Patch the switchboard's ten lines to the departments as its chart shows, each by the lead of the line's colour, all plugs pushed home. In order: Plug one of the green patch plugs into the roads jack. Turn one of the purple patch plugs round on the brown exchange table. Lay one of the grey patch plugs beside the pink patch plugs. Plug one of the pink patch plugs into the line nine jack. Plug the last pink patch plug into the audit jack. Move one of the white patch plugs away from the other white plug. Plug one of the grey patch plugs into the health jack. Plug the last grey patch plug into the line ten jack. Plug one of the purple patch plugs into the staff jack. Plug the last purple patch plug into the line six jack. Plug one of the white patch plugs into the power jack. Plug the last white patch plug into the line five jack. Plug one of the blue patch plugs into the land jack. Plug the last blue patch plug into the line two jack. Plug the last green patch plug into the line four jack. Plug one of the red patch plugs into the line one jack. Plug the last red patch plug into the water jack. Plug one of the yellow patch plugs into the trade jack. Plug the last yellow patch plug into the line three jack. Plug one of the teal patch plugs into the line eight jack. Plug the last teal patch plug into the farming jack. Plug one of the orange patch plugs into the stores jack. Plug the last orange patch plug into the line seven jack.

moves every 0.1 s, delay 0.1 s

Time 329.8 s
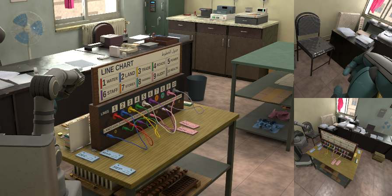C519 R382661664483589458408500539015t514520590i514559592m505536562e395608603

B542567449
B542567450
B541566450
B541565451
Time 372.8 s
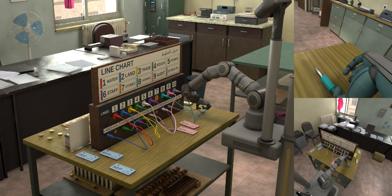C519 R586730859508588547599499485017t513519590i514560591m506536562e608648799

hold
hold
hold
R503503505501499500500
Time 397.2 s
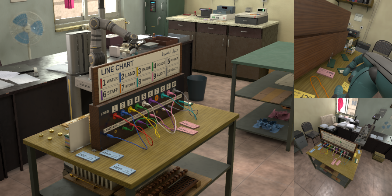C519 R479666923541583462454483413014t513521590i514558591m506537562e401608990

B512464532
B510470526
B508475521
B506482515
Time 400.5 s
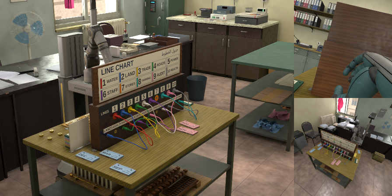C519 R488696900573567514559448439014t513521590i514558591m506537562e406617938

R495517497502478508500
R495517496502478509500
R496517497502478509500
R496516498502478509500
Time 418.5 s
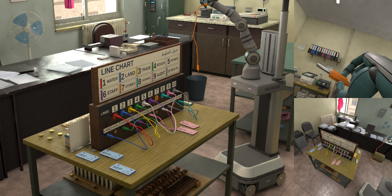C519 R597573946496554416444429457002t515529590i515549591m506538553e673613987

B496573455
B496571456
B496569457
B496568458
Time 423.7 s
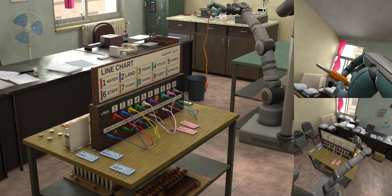C519 R583573835424554464436429529002t515528590i515549591m506538553e655613786

B510538478
B509532481
B507526485
B505519488
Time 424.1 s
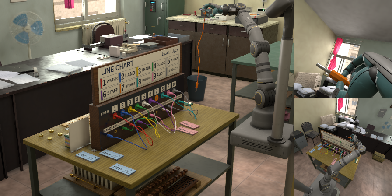C519 R576573830422554468437429533002t515528590i515549591m506538553e646613778

B503513492
hold
hold
hold
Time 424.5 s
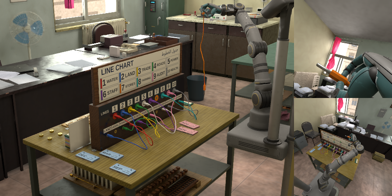C519 R575573829422554469438429533002t515528590i515549591m506538553e644613776

hold
hold
hold
R499503504
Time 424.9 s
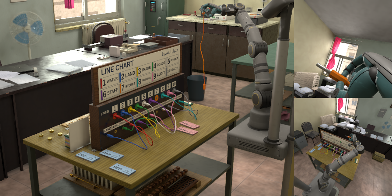C519 R576573830422554469438429533002t515528590i515549591m506538553e644613776

R499507508
R498513515499500500500
R497518521
R496524527498500500500
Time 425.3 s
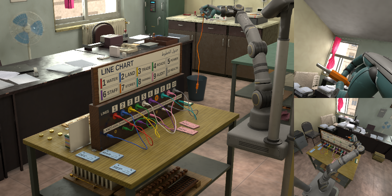C519 R575577834422554469438429534002t515528590i515549591m506538553e643614778

R495529532498500500500
R495533536498500500500
R494534537498501500500
R495534534498501500500
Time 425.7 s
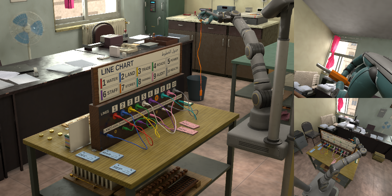C519 R573588846422553468438430536002t515528590i515549591m506538553e642618786

R497533530
R501532522499501500500
R504532516499501500500
R507531507499502500500
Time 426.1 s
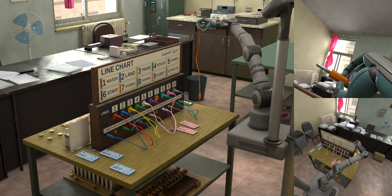C519 R573600855421552468439431538002t515528590i515549591m506538553e641621790

R510530501
R512529497500502500500
R513530495500502500500
R513531494500503500500
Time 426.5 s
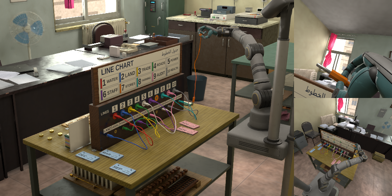C519 R577611855420552469440431540002t515528590i515549591m506538553e643617785

R514532493500503499500
R517533491500505499500
R519534490500506500500
R522536487499508500500
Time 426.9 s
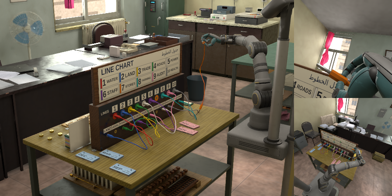C519 R583623852418552474443431543002t515528590i515549591m506538553e646613778

R523538486499510500500
R524539484498511500500
R523540484499512500500
R520540486499513500500
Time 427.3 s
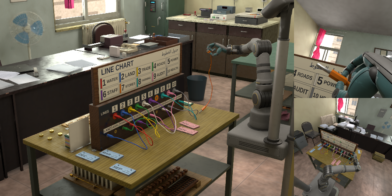C519 R591637847415550485450431552002t515528590i515549591m506538553e649610768

R515540490499515500500
R508539494498517500500
R501539497498519499500
R495539499499520499500
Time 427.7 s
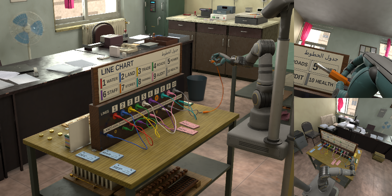C519 R595651844413550502462431562002t515528590i515549591m506538553e650608762

R491539501499522498500
R489539503499522498500
R489538503498522498500
R489536503497522498500
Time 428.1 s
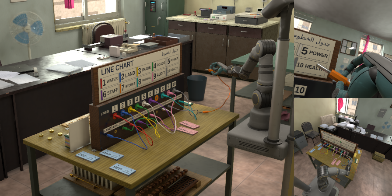C519 R592665845417551524479433571002t515528590i515549591m506538553e649608761

R490533503495522497500
R491529503492521497500
R492526504490520496500
R492523504489520497500
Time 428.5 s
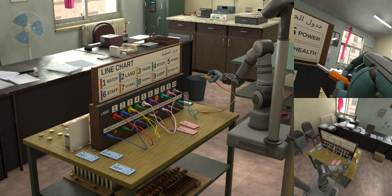C519 R589676847428557540496439579002t515528590i515549591m506538553e647608762

R492521504488520496500
R493520504487519496500
R493519504487519497500
R493519504487519497500
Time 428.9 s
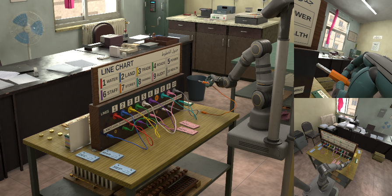C519 R586684848441566546513452587002t515528590i515549591m506538553e644609763

R492518503486519498500
R492517503485518499500
R492516503484517500500
R492515503484516501500
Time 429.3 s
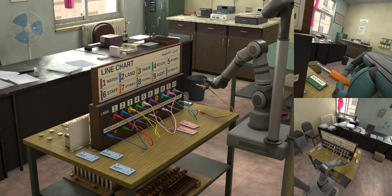C519 R584690849452575545532467589002t515528590i515549591m506538553e639610766

R492514502483515502500
R492513502483515503500
R492512502483515503500
R493512502485513502500
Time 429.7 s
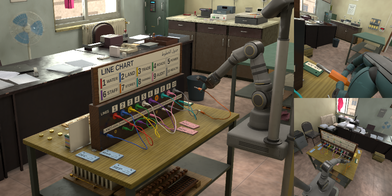C519 R581696850458583537549486586002t515528590i515549591m506538553e635612769

R494510501487511502500
R496507501490508502500
R498504500493505501500
R499502501496503501500
